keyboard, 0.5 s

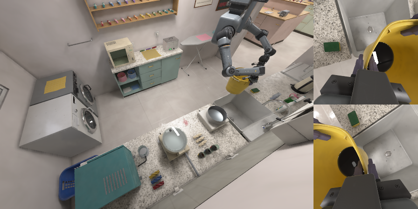R 1096 928 911, 39 91 12, 9 10 -99, 17. L 1204 928 1031, -9 91 -40, -99 -10 -1, 17. Base. Camera 2045, -2 83 56, 100 3 0

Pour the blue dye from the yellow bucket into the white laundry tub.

R> d25 s50 e1 x17 L> d28 r1 s52 e1 x17
